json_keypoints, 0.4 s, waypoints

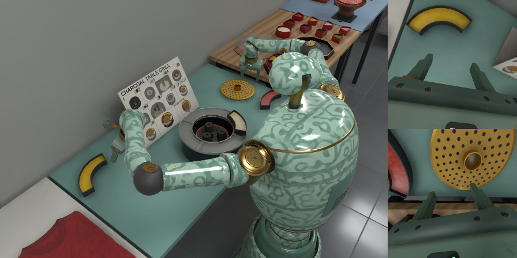R 605 -447 86, 7 -18 -98, 92 40 -1, 72. L 576 411 147, 38 13 -92, 33 -94 0, 81. Base. Camera -304 882 1130, 53 -52 -67, -70 -71 0
{"right": {"points": [595.6, -424.6, 203.8, 562.5, -465.0, 86.4, 646.7, -428.2, 85.9]}, "left": {"points": [531.2, 394.7, 257.4, 593.0, 363.4, 147.2, 559.6, 458.4, 147.5]}, "base": [0.0, 0.0, 0.000]}

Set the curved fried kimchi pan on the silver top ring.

{"right": {"points": [595.4, -425.3, 204.0, 562.6, -464.8, 86.2, 646.8, -427.9, 86.2]}, "left": {"points": [530.9, 394.1, 257.3, 592.7, 362.8, 147.1, 559.3, 457.7, 147.3]}, "base": [-1.3, 94.9, -0.162]}
